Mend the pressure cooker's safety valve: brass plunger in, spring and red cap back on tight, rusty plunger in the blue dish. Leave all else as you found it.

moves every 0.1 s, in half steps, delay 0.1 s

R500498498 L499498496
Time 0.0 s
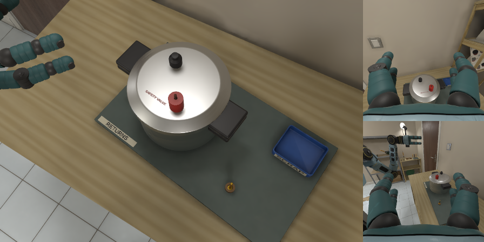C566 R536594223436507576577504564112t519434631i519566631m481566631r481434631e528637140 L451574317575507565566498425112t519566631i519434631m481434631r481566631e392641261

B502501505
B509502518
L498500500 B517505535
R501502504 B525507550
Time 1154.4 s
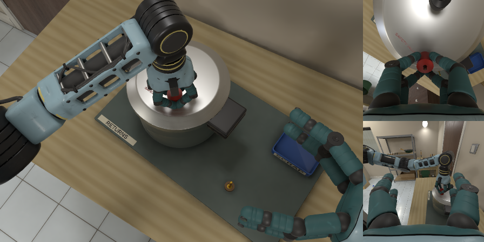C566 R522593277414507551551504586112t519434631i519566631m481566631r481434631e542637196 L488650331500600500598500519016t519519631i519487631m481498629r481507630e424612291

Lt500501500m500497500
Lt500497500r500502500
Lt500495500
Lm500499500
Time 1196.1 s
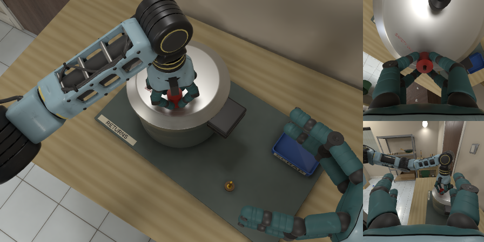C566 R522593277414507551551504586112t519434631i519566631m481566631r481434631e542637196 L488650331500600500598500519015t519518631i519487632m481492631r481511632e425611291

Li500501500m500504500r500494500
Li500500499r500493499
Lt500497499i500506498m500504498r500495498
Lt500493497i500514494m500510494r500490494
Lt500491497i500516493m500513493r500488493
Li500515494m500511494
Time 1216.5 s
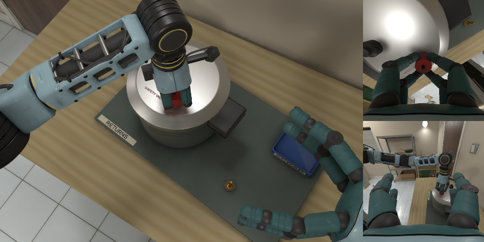C566 R522593277414507551551504586112t519434631i519566631m481566631r481434631e542637195 L488650332500600500527500404012t519514630i519485630m481495630r481506630e422607294

Lt500492497i500515493m500516491r500484491
Lr500485492
Lm500515492
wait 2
L498498496500460498500
L498498496500418498500
L498496496500384500500
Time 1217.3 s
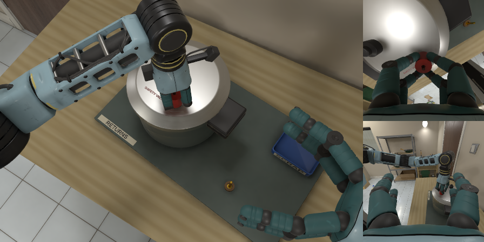C566 R522594277414507551551504586112t519434631i519566631m481566631r481434631e542637195 L488650332500600500537500407011t519513629i519486630m481495630r481506630e422607294

L498496496500372500500
L498494496500368500500
L498494496502368500500e509506495
L498494498502366500500
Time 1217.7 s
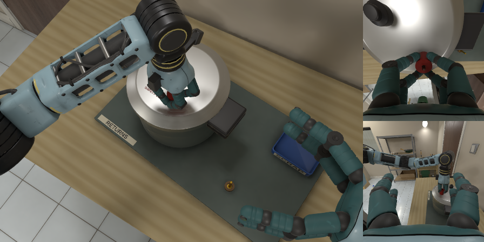C566 R522594277414507551551504586112t519434631i519566631m481566631r481434631e542637195 L488650331500600499588500453010t519513629i519486630m481495630r481506630e423610293

L496492498500374500500
L496492498500408500500
Lt499492497i501514494m500516492r500484492
hold
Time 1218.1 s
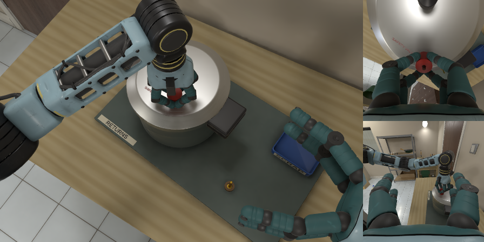C566 R522594277414507551551504586112t519434631i519566631m481566631r481434631e542637195 L488649331500600500599500515010t519513629i519487630m481495630r481506630e424611292

hold
hold
hold
L496496498i501513494
L496500498i501513494
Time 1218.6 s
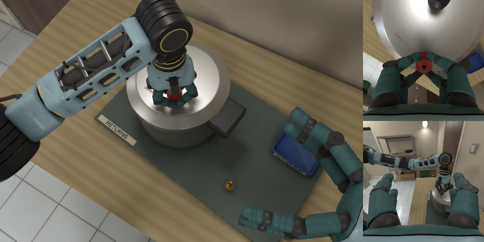C566 R522594277414507551551504586112t519434631i519566631m481566631r481434631e542637195 L488649331500600500598500520010t519513630i519487630m481495630r481507630e424611292

Li501513494
Li501513494
Li501513495
Li501513495
Li501513494
Li501513494
Li502513494
Li502513494
Lt500495498i501507497m500508496r500491496
Lt500501500i500500499m500499500r500499500
Lt500502500i500498500m500498500r500502500
Lt500504500i500496500m500496500r500504500
hold
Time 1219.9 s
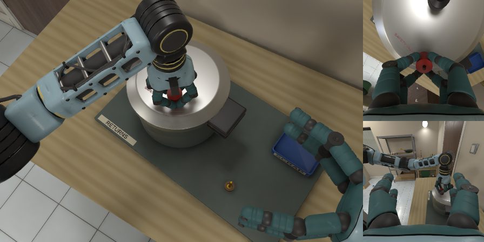C566 R522593277414507551551504586112t519434631i519566631m481566631r481434631e542637195 L488649331500600500598500519014t519516630i519486630m481494630r481508631e424611292

hold
Li500501500r500502500
Lr500502500
hold
L498498498500498500500
Lt500498500
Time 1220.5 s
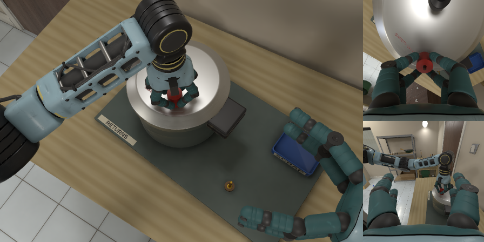C566 R522593277414507551551504586112t519434631i519566631m481566631r481434631e542637195 L488650331500600500598500519018t519518630i519485630m481491630r481511631e424611292

Lt500496500
hold
Lt499503501i500502501m500504500r500497500
Lr500496500
Li500503501m500499501
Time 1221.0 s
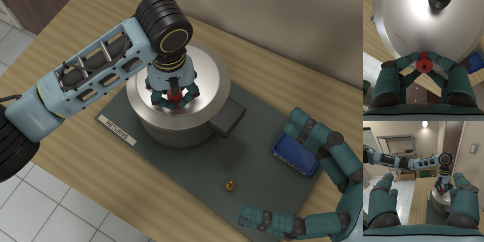C566 R522593277414507551551504586112t519434631i519566631m481566631r481434631e542637195 L488649331500600500598500520016t519518631i519485630m481492631r481511631e424611292

Li500499500m500498500r500496500
Lr500495500
Lr500495500
Lt500497499i500506498m500506498r500495497
Lt500492498i500513496m500513495r500490494
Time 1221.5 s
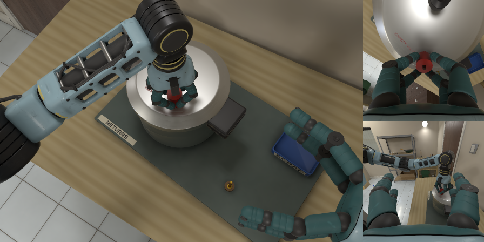C566 R522594277414507551551504586112t519434631i519566631m481566631r481434631e542637195 L488649331500600500598500520018t518519631i519485631m481491631r481507631e424611292

Lt500489496i500519492m500518491r500484490
Lt500494498i500512496m500511495r500489495
hold
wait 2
Lt500496499i500508497m500507497r500492496
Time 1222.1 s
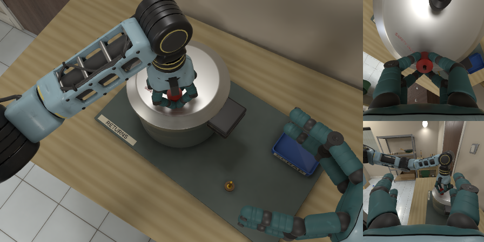C566 R522593277414507551551504586112t519434631i519566631m481566631r481434631e542637195 L488650331500600500598500520015t519518630i519487631m481494630r481508631e424611292

Lt500499500i500503499m500502499r500497499
Lt500501500i500499500m500499500r500501500
Lt500503500i500497500m500497500r500503500
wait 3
Lt500498500m500499500r500501500
Lt500496500r500501500
L496500500
Lt500502501i500504501m500502501r500497501
hold
Li500504500m500503501r500496500
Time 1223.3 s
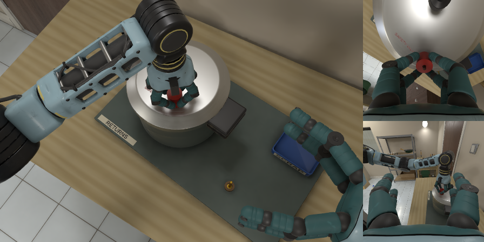C566 R522593277414507551551504586112t519434631i519566631m481566631r481434631e542637195 L488649331500600500598500520016t519518631i519486631m481492630r481509631e424611292

Lt500499500i500502499m500500501r500498499
Lt500494498i500508496m500506497r500492496
Lt500490497i500514494m500512494r500485493
Lt500489496i500518492m500516491r500482491
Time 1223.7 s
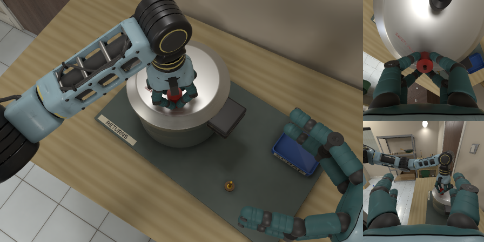C566 R522593277414507551551504586112t519434631i519566631m481566631r481434631e542637195 L488650331500600500598500520013t519517630i519488631m481494631r481508631e424611292

Lt500492497i500516493m500513493r500485492
Lt500494498i500513494m500511494r500487493
Lt500495498i500511495m500509495r500489494
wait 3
Lt500496499i500509496m500506497r500491496
Lt500499500i500503499m500502499r500497499
Lt500501500i500499500m500499500r500501500
Lt500503500i500497500m500497500r500503500
Lr500503500
Lt500502500
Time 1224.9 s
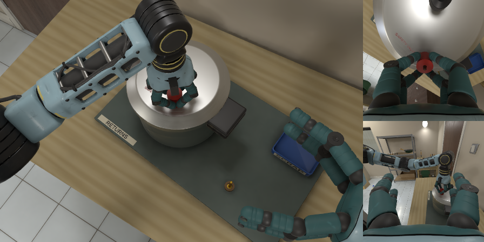C566 R522593277414507551551504586112t519434631i519566631m481566631r481434631e542637195 L488650331500600500598500520017t519519630i519486631m481492630r481510630e424611292

Li500499500
Lm500499500r500502500
Lt500497500m500499500
Lt500496500m500499500r500502500
Lm500499500
hold
Lt499501500i500504500m500501501r500498501
Lr500497501
Li500504500m500502501
Li500499500m500503501r500495500
Lt500501501m500504501r500494500
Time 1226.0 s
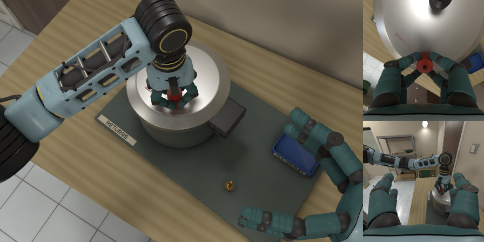C566 R522593277414507551551504586112t519434631i519566631m481566631r481434631e542637195 L488649331500600500598500520015t518518631i519487631m481492631r481510632e424611292

Lt500499500i500504499m500502499r500496498
Lt500494498i500512495m500508495r500491495
Lt500489496i500518492m500514491r500484491
Lt500493498i500513495m500510495r500488494
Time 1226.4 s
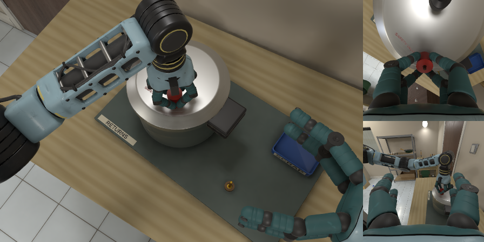C566 R522593277414507551551504586112t519434631i519566631m481566631r481434631e542637195 L488650331500600500598500520012t518517630i519488631m481495630r481508631e424611292

Lt500494498
Lt500493497i500514494m500508496r500489494
Lt500492497i500516493m500509495r500488494
Lt500493497i500514494m500507496r500490495
Lt500492497i500516493m500509495r500488494
Lt500491497i500517492m500510495r500487494
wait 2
Lt500495499i500509497m500505498r500493497
Lt500501500i500501500m500500499r500500499
Lt500502500i500498500m500498500r500502500
Lt500503500i500497500m500497500r500503500
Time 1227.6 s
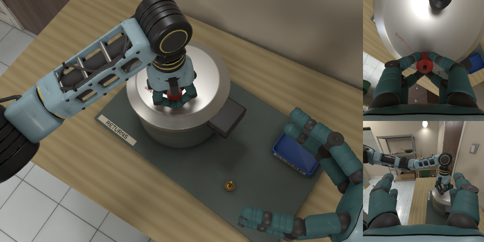C566 R522593277414507551551504586112t519434631i519566631m481566631r481434631e542637195 L488650331500600500598500520015t519518630i519487631m481497629r481507630e424611292

hold
Lm500497500r500502500
Lr500503500
Lt500498499i500500499
Lt500496499r500502499
hold
Lt500497500
Lt500497500r500499500
Lt499503501i500503501m500500502r500499502
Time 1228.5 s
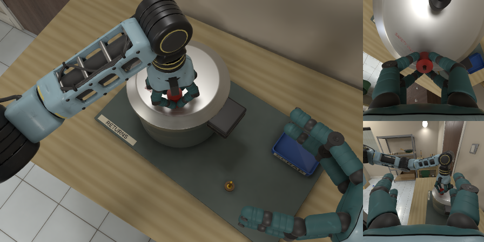C566 R522593277414507551551504586112t519434631i519566631m481566631r481434631e542637195 L488650331500600500598500520015t519517630i519486631m481494629r481509630e424611292

hold
Li500504501m500501502r500498502
Li500498500m500502501r500496500
Lr500495500
Lt500496499i500508497m500505498r500494497
Lt500492497i500516494m500511494r500487493
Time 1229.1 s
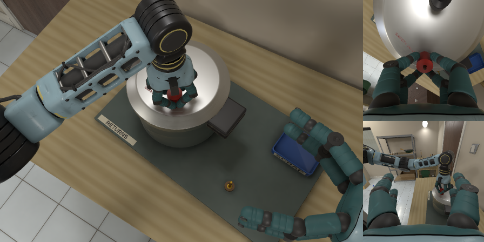C566 R522593277414507551551504586112t519434631i519566631m481566631r481434631e542637196 L488649331500600500598500520017t518519631i519486631m481494631r481508632e424611292

Lt500488496i500521491m500517490r500482490
Lt500492497i500516493m500514492r500485492
Lt500494498i500513495m500508496r500489495
Lt500493498i500514494m500509495r500489494
Lt500491497i500516493m500511494r500487493
Li500517492m500512493r500486492
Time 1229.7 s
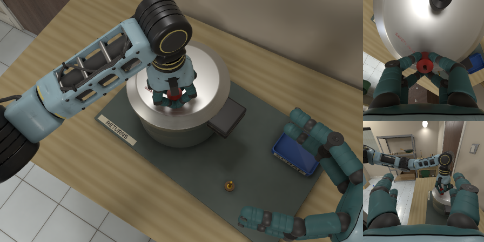C566 R522593277414507551551504586112t519434631i519566631m481566631r481434631e542637196 L488650331500600500598500520011t519516630i519490631m481499629r481505630e424611292

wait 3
Lt500493498i500513495m500509496r500489495
Lt500498499i500504498m500503498r500496498
Lt500501500i500499500m500499500r500501500
Lt500503500i500497500m500496500r500503500
Lr500503500
Lt500502500
Lm500498500r500503500
Lt500499500
Lt500496500m500499500
Lt500495500r500502500
Lt500501501i500505500m500499502r500499501
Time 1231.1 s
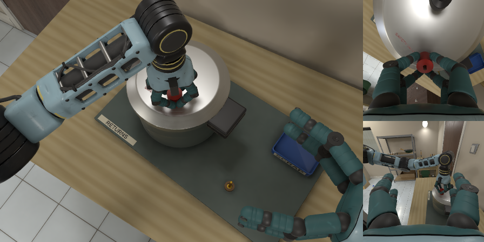C566 R522593277414507551551504586112t519434631i519566631m481566631r481434631e542637196 L488650331500600500598500520016t519518630i519486631m481494629r481509630e424611292

Lt500503501m500500502
L496498500i500499500m500501502
Lm500502501r500497501
Lt500501500i500499499r500496500
Lr500495500
Lt500495499i500508498m500507497r500494497
Lt500490497i500515494m500514493r500488493
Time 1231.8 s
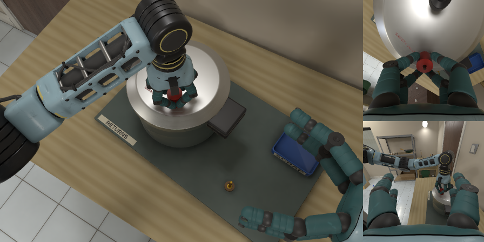C566 R522593277414507551551504586112t519434631i519566631m481566631r481434631e542637196 L488649331500600500598500520017t519520631i519486631m481494632r481508632e424611292

Lt500488496i500519492m500518490r500483490
hold
Lt500490496i500517492m500512493r500486493
Lm500510494r500488494
Lt499491497m500513493r500486493
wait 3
Lt500493498i500513495m500510495r500489495
Lt500498499i500504498m500503498r500496498
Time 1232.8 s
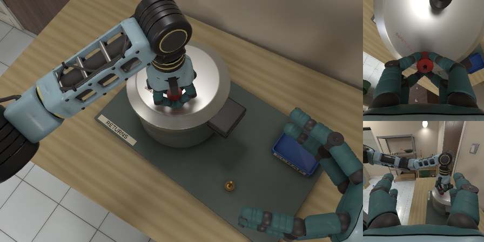C566 R522593277414507551551504586112t519434631i519566631m481566631r481434631e542637196 L488649331500600500598500520013t519517630i519488631m481499630r481505630e424611292

Lt500501500i500499500m500499500r500501500
Lt500503500i500497500m500497500r500503500
Lt500503500i500497500m500497500r500504500
Lm500497500
Lm500497500r500504500
Lt500499500m500496500r500504500
Lt500495500r500504501
Lm500497500r500504501
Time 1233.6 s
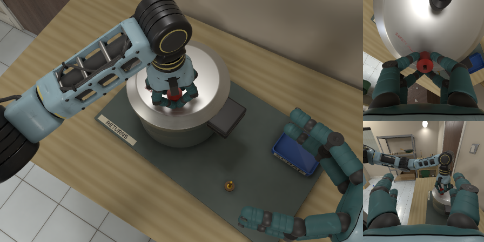C566 R522593277414507551551504586112t519434631i519566631m481566631r481434631e542637196 L488650331500600500598500520018t519520630i519485631m481495629r481509629e424611292

Lr500503501
Lt500497500m500500501r500502501
Lt499501501i500504501m500500502r500499502
Lr500498501
Lt500502500i500505500m500502501r500497500
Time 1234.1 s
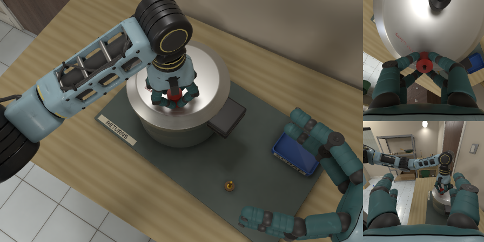C566 R522593277414507551551504586112t519434631i519566631m481566631r481434631e542637195 L488649331500600500598500520015t519517631i519486631m481493630r481510631e424611292

Li500500499r500495500
Li500499499m500502500r500494500
Lt500499500i500503499m500501500r500498499
Lt500495499i500510497m500507497r500492496
Lt500490497i500517494m500514493r500486493
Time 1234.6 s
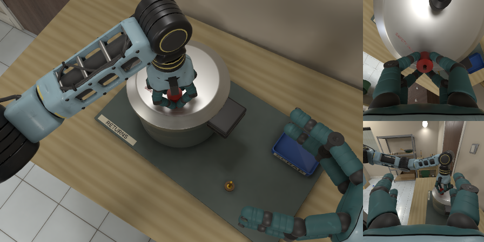C566 R522593277414507551551504586112t519434631i519566631m481566631r481434631e542637196 L488649331500600500598500520014t519518631i519488631m481495631r481509632e424611292

Lt500488495i500519491m500517490r500482490
Lm500516491
Li500519491m500512494r500485492
Lt499492497i500516493m500510495r500488494
Lt499491497i500517492m500512494r500486493
Lt499490497i500518492m500513493r500485492
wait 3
Lt500495498i500509496m500506496r500492496
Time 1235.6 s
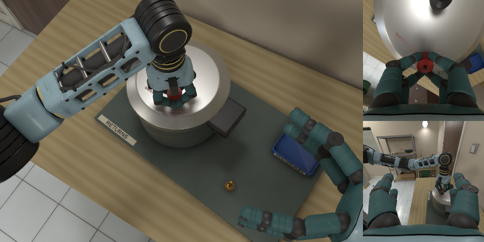C566 R522593277414507551551504586112t519434631i519566631m481566631r481434631e542637196 L488650331500600500598500520013t519517630i519489631m481498629r481506630e424611292

Lt500500499i500500499m500499500r500501500
Lt500502500i500498500m500497500r500503500
Lt500504500i500496500m500496500r500504500
Lt500504500m500496500r500504500
Lm500496500r500504500
Lt500499500m500496500r500504500
Lt500495500r500504501
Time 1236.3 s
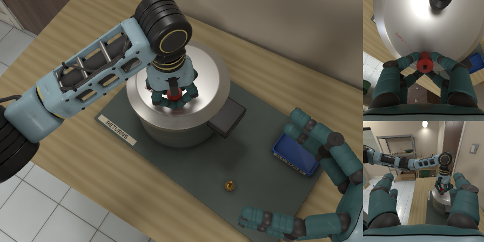C566 R522593277414507551551504586112t519434631i519566631m481566631r481434631e542637196 L488650331500600500598500520020t519521630i519485631m481495629r481509630e424611292

Lm500498501
Lm500499501
Lm500500501r500501501
Lt500498500
Lt499501501i500505500m500502502r500497501
Lm500502501r500496500
Li500505500m500503501r500495500
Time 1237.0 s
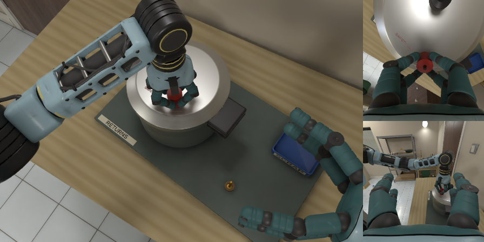C566 R522593277414507551551504586112t519434631i519566631m481566631r481434631e542637195 L488649331500600500598500520015t518518631i519487632m481494631r481511632e424611292

Li500500499r500494500
hold
Lt500494498i500508497m500507497r500493497
Lt500490496i500516494m500513493r500487493
Lt500487495i500520491m500518489r500482490
Lt500492498i500514495m500511494r500488494
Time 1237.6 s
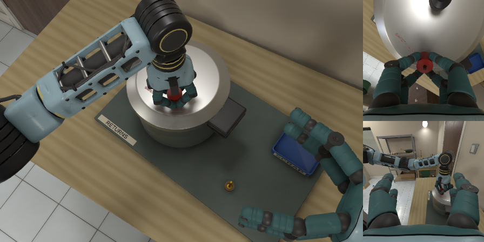C566 R522593277414507551551504586112t519434631i519566631m481566631r481434631e542637196 L488650331500600500598500520011t519516630i519489631m481498630r481507631e424611292

Lt500491497i500515494m500509495
Lt500490496i500517492m500510494r500489494
Lt500489496i500519491m500511494r500487493
Li500518492
Lm500513492r500486492
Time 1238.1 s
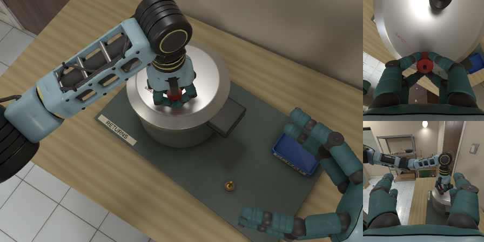C566 R522593277414507551551504586112t519434631i519566631m481566631r481434631e542637195 L488650331500600500598500520010t519516630i519490631m481499629r481505630e424611292

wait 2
Lt499492497i500513494m500510495r500489494
Lt500497499i500505498m500503498r500496498
Lt500501500i500499500m500499500r500501500
Lt500503500i500497500m500496500r500503500
Lt500504500i500496500m500496500r500505500
Lr500504500
Lt500502500m500497500
Lt500498500
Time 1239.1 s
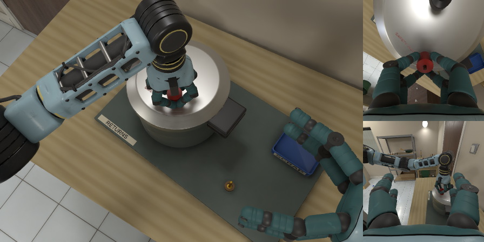C566 R522593277414507551551504586112t519434631i519566631m481566631r481434631e542637196 L488650331500600500598500520020t519521631i519485631m481495629r481510630e424611292

Lt500496500m500498501r500502501
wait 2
Lm500499500r500502500
Lt499501500i500505500m500501501r500498501
Lr500497501
Li500505500m500502501
Li500501500r500495500
Lt500498500i500504499r500496499
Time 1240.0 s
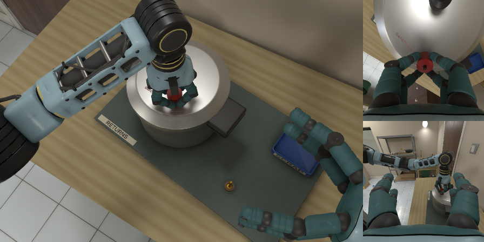C566 R522593277414507551551504586112t519434631i519566631m481566631r481434631e542637195 L488649331500600500598500520015t519519631i519487632m481495631r481509632e424611292

Lt500494498i500511495m500508496r500490495
Lt500490496i500517492m500514492r500484491
Lt500489496i500519491m500516491r500482490
Lt500494498i500512495m500509496r500489495
Lt500493498i500514494m500508496
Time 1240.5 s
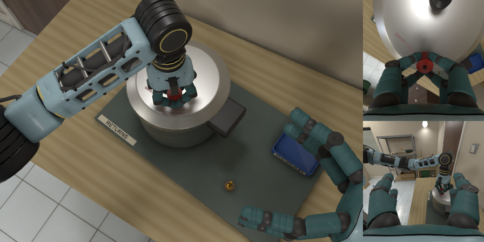C566 R522593277414507551551504586112t519434631i519566631m481566631r481434631e542637196 L488650331500600500598500520011t519516630i519489631m481499629r481505630e424611292

Lt500492498i500515493m500510495r500488494
Lt500491497i500517492m500511494r500486493
Lm500511493r500486492
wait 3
Lt499493498i500513495m500509496r500489495
Lt500498499i500504498m500503498r500496498
Lt500501500i500499500m500499500r500501500
Lt500503500i500497500m500496500r500504500
Lt500503500i500497500
hold
Lm500498500r500502500
Lt500499500r500502500
Lt500496500m500499500
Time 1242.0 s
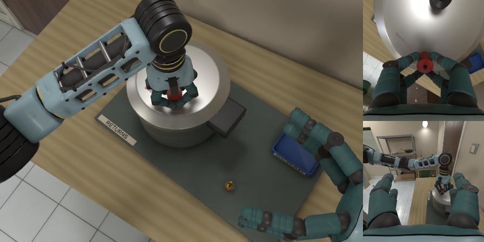C566 R522593277414507551551504586112t519434631i519566631m481566631r481434631e542637196 L488650331500600500598500520016t519517631i519485631m481494629r481510629e424611292

Lm500499500r500502500
hold
Lt500497499
Lt499501501i500505500m500499503r500500502
Lr500499502
Li500505500m500501502
Li500499500m500503501r500496501
Lr500495500
Lt500497499i500505498m500503499r500497499
Lt500492497i500513495m500509495r500491495
